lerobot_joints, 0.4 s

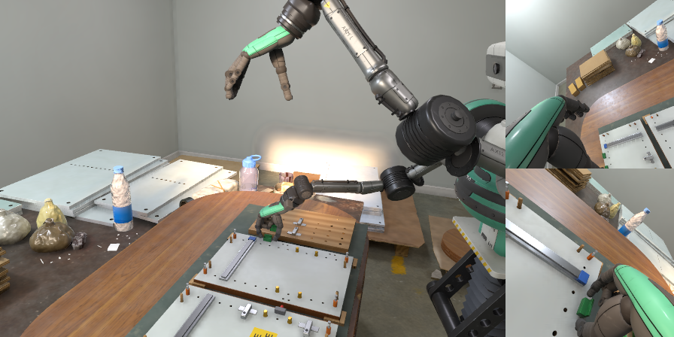R joints 35 24 -33 74 14 -63 39, 607 -219 229, 1 1 -100, 98 -21 1, 22, tips 15 21 124, 15 73 125, 6 43 73, -10 40 62, -21 39 57. L joints 108 14 -49 50 52 -103 25, 598 142 768, 0 0 -100, -100 0 0, 96, tips 15 12 123, 21 -106 124, 4 -106 125, -13 -107 122, -28 -104 102. Torso joints 409. Base. Camera 484 937 884, 15 -93 -33, -99 -16 2
{"right_j1.pos": 34.8, "right_j2.pos": 23.6, "right_j3.pos": -33.3, "right_j4.pos": 74.4, "right_j5.pos": 14.1, "right_j6.pos": -63.2, "right_j7.pos": 38.9, "right_grip.pos": 23, "right_thumb_x.pos": 15.1, "right_thumb_y.pos": 20.7, "right_thumb_z.pos": 123.9, "right_index_x.pos": 15.0, "right_index_y.pos": 73.1, "right_index_z.pos": 125.4, "right_middle_x.pos": 6.4, "right_middle_y.pos": 43.3, "right_middle_z.pos": 72.5, "right_ring_x.pos": -9.9, "right_ring_y.pos": 40.4, "right_ring_z.pos": 62.0, "right_little_x.pos": -21.5, "right_little_y.pos": 39.3, "right_little_z.pos": 57.0, "left_j1.pos": 107.7, "left_j2.pos": 14.4, "left_j3.pos": -49.3, "left_j4.pos": 50.4, "left_j5.pos": 51.9, "left_j6.pos": -102.6, "left_j7.pos": 24.8, "left_grip.pos": 100, "left_thumb_x.pos": 15.1, "left_thumb_y.pos": 12.0, "left_thumb_z.pos": 123.1, "left_index_x.pos": 21.1, "left_index_y.pos": -105.7, "left_index_z.pos": 124.2, "left_middle_x.pos": 4.0, "left_middle_y.pos": -106.2, "left_middle_z.pos": 125.3, "left_ring_x.pos": -12.5, "left_ring_y.pos": -106.9, "left_ring_z.pos": 121.5, "left_little_x.pos": -28.1, "left_little_y.pos": -104.4, "left_little_z.pos": 102.2, "t1.pos": 408.7, "forward.pos": 0.0, "left.pos": 0.0, "turn_left.pos": 0.0}

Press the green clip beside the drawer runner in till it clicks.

{"right_j1.pos": 32.3, "right_j2.pos": 26.0, "right_j3.pos": -30.9, "right_j4.pos": 80.5, "right_j5.pos": 16.7, "right_j6.pos": -63.7, "right_j7.pos": 39.0, "right_grip.pos": 24, "right_thumb_x.pos": 14.7, "right_thumb_y.pos": 20.3, "right_thumb_z.pos": 123.9, "right_index_x.pos": 14.7, "right_index_y.pos": 73.3, "right_index_z.pos": 125.4, "right_middle_x.pos": 6.4, "right_middle_y.pos": 44.0, "right_middle_z.pos": 74.4, "right_ring_x.pos": -9.9, "right_ring_y.pos": 40.3, "right_ring_z.pos": 65.3, "right_little_x.pos": -21.5, "right_little_y.pos": 39.3, "right_little_z.pos": 59.0, "left_j1.pos": 107.7, "left_j2.pos": 14.3, "left_j3.pos": -49.3, "left_j4.pos": 50.5, "left_j5.pos": 51.9, "left_j6.pos": -102.7, "left_j7.pos": 24.9, "left_grip.pos": 100, "left_thumb_x.pos": 15.1, "left_thumb_y.pos": 12.0, "left_thumb_z.pos": 123.1, "left_index_x.pos": 21.1, "left_index_y.pos": -105.7, "left_index_z.pos": 124.2, "left_middle_x.pos": 4.0, "left_middle_y.pos": -106.2, "left_middle_z.pos": 125.3, "left_ring_x.pos": -12.5, "left_ring_y.pos": -106.9, "left_ring_z.pos": 121.5, "left_little_x.pos": -28.1, "left_little_y.pos": -104.4, "left_little_z.pos": 102.2, "t1.pos": 408.7, "forward.pos": 0.0, "left.pos": -0.1, "turn_left.pos": 0.0}
